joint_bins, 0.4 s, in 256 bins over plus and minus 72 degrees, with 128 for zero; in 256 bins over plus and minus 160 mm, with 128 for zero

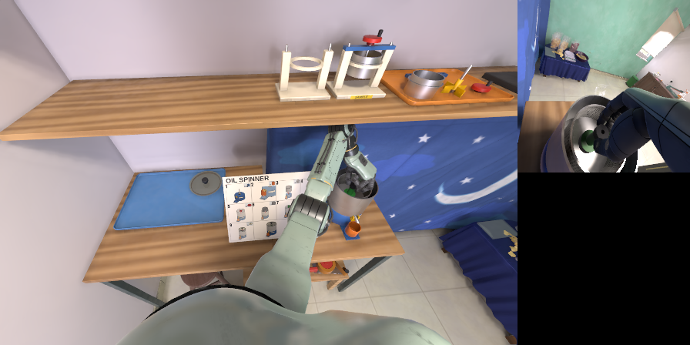R joints 58 54 56 -40 -112 86, 339 -641 1007, -1 0 -100, -93 -37 1, 23, tips 19 35 148, 31 77 150, 8 76 149, -14 52 68. Torso joints 648. Base. Head -30 47. Camera 99 -40 1628, 59 -34 -73, -50 -86 0

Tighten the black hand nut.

128 127 131 128 129 125 54 124 112 132 129 137 130 128 134 130 128 128 128 128 128 128 128 128 128
